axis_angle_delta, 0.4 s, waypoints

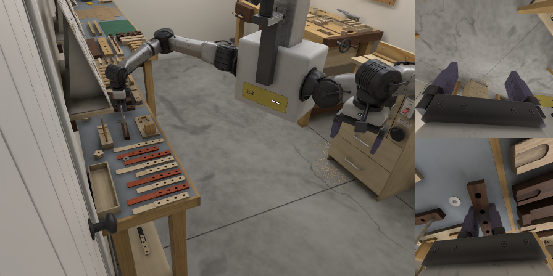R 373 -587 38, 0 0 -100, -59 -81 0, 23. L 322 410 316, 0 0 -100, 0 -100 0, 94. Base. Camera 1080 531 784, -62 -52 -59, -65 76 2

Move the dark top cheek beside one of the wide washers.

right position: 0.7 -0.3 -1.8; rotation: -0.70 -0.71 0.10 0.2; gripper: 0.0
left position: 0.0 0.0 0.0
base: 0.0 0.0 0.0
